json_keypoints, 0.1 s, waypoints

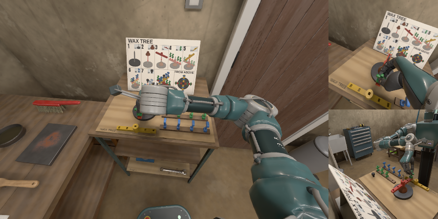R 487 73 984, 11 37 -92, 99 -13 6, 3, tips 16 38 123, 23 57 124, 6 56 124, -11 42 56, -22 42 51. Camera 130 -8 1376, 66 -5 -75, -8 -100 0
{"arm": {"points": [474.1, 29.0, 1094.5, 475.5, 74.6, 982.9, 498.0, 71.7, 984.3], "thumb": [15.5, 38.4, 123.2], "index": [23.4, 56.6, 124.3], "middle": [6.2, 55.6, 124.2], "ring": [-10.5, 42.3, 56.1], "little": [-22.0, 42.2, 51.2]}}

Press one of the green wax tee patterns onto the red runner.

{"arm": {"points": [475.6, 28.1, 1097.0, 478.8, 72.4, 985.0, 498.5, 69.5, 986.2], "thumb": [17.1, 55.6, 116.3], "index": [22.2, 50.1, 122.3], "middle": [5.6, 47.7, 120.3], "ring": [-10.3, 42.1, 56.1], "little": [-21.4, 41.7, 51.4]}}
